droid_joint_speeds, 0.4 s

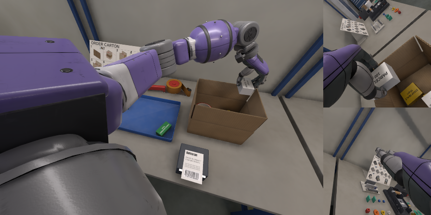R joints 36 100 -39 120 32 -16 64, 467 -370 332, 49 8 -87, 85 15 50, 30, tips 55 104 74, 26 144 97, 4 153 102, -18 147 95. L joints 84 33 -63 62 83 -64 -35, 627 169 261, 11 8 -99, -58 81 0, 40, tips 15 -18 124, 21 -73 125, 4 -73 125, -13 -72 121. Torso joints 528. Base. Head 51 48. Camera 67 61 602, 42 52 -75, 77 -63 0

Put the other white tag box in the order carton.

[0.01, 0.01, -0.01, 0.00, 0.00, 0.01, 0.01, 0.69, 0.000, 0.000, 0.000, 0.000, 0.000, 0.000, 0.000, 0.000, 0.000, 0.000, 0.000, 0.000, -0.24, -0.07, -0.09, -0.17, 0.02, 0.32, -0.19, 0.74, 0.000, 0.000, 0.000, 0.000, 0.000, 0.000, 0.000, 0.000, 0.000, 0.000, 0.000, 0.000, -0.001, 0.000, 0.000, 0.000, 0.00, 0.00]
